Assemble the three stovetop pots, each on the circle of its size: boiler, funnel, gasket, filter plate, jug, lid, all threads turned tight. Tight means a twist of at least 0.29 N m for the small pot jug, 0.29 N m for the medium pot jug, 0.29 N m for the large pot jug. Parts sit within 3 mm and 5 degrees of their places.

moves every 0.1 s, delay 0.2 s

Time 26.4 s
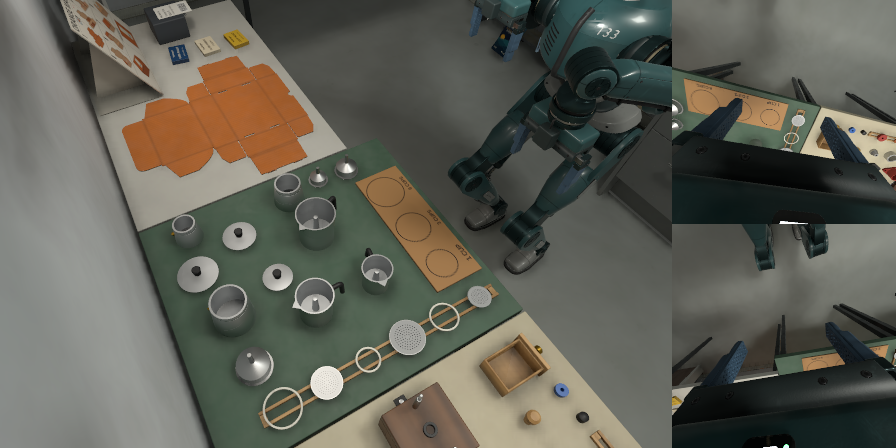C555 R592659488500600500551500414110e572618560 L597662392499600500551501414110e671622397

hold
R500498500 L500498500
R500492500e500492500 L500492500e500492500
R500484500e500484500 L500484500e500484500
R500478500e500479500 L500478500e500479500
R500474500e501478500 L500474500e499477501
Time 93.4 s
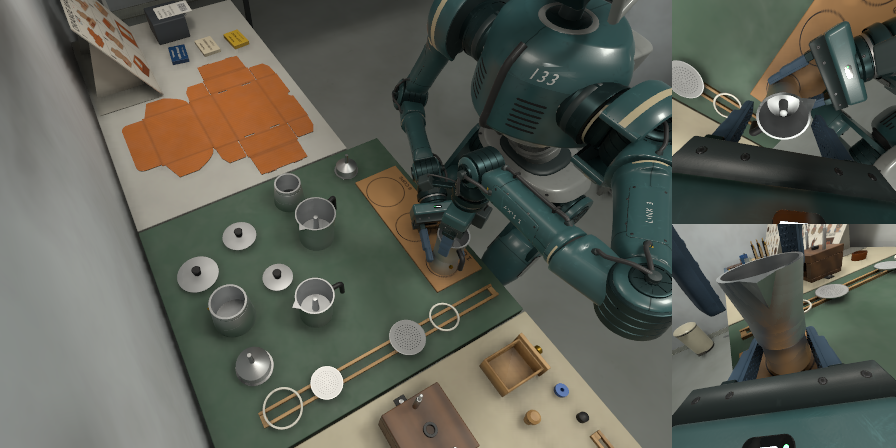C555 R562715373513525404401500486060e552706502 L561696376500600501558499582082e596630309

L500481500499490500500
L500490500499472500500
L499498500500459500500e500496500
L500500500500455500500
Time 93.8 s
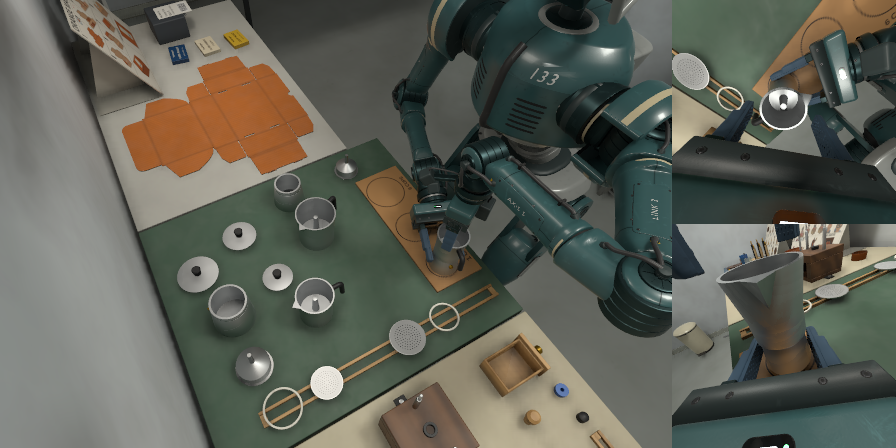C555 R562715373513525404401500486060e552706501 L561690376500600500541500591082e596627309

L500500500500455500500
L500501500500455500500
L500501499500455500500e500498501
L500500500500455499500
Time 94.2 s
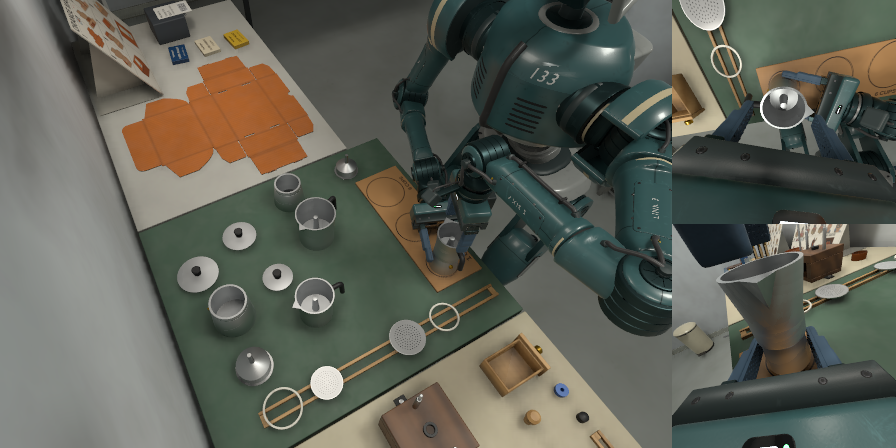C555 R562715373513526404401500486060e552705502 L561690376499600500475500597082e596627309

L500499500500455499500
L500500500500455500500
L500505500500465500500
L500514500500483500500
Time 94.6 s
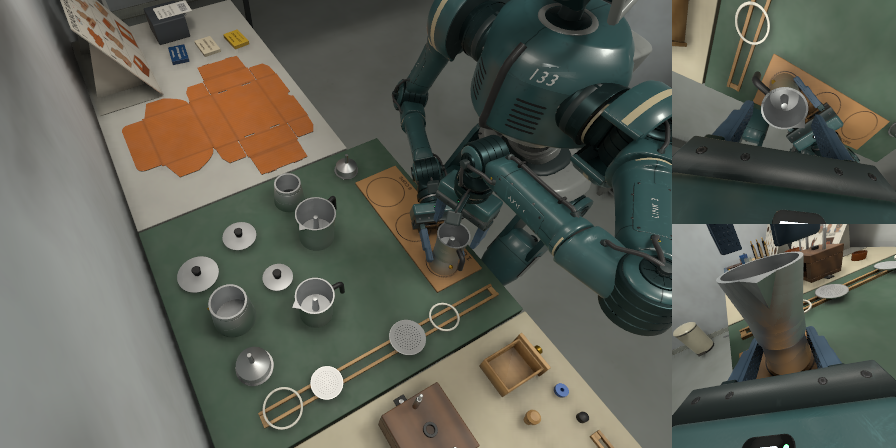C555 R562715373513526404401500486060e553706501 L561690376500600500425500566082e596626310

L500517500
L500512500
L500506500
hold
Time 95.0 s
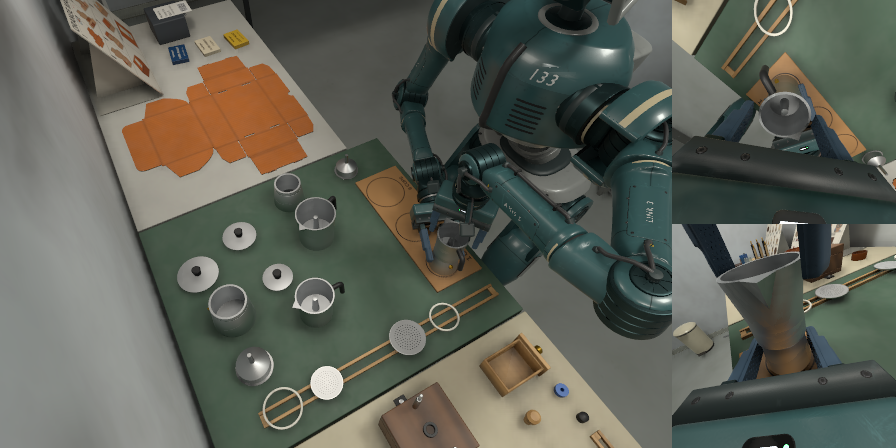C555 R562715373513526404401500486060e553706501 L561695376500600500412500547082e596629309

hold
L500499500500500500478
hold
L500500500
hold
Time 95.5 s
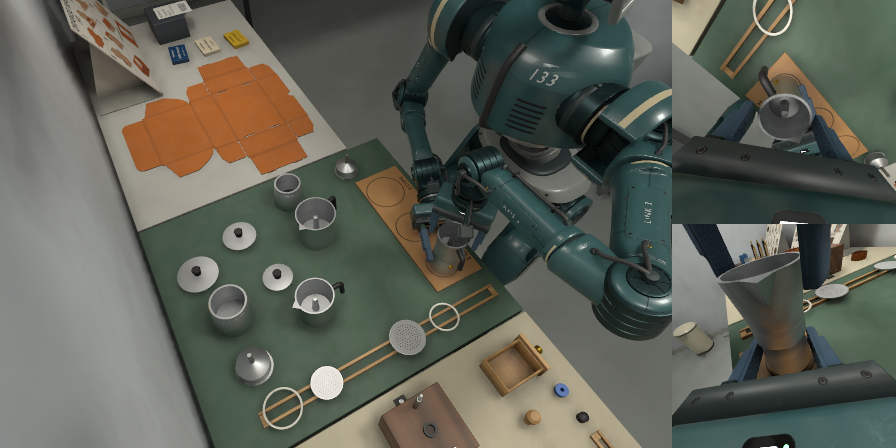C555 R562715373513526404401500486060e553706501 L561696376500600500412500547076e595630309

hold
hold
L501501500500503500492
L501501500500519500500e500497500
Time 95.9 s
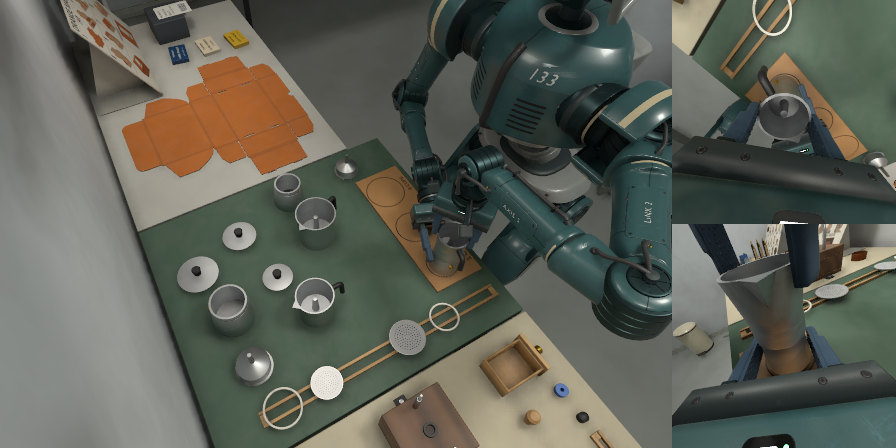C555 R562715373513525404401500486060e553706501 L561696376500600500412500547067e595630309

L500501500500536500500
L500501500500544500500
L500501500500546500500
L500501500500545500500
